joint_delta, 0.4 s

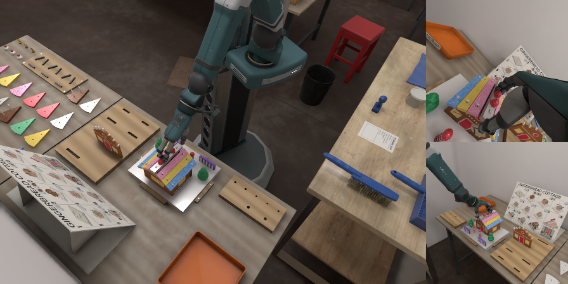R joints 71 25 125 -15 -5, 242 -495 150, -1 -15 -99, 39 -91 14, 79, tips 15 0 125, 21 93 126, 4 94 125. Torso joints 632. Base. Camera 766 -730 941, -49 37 -79, 53 85 7

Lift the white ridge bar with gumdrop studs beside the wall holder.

R500505497499500491t500504500i500496500m500495500 B500500500
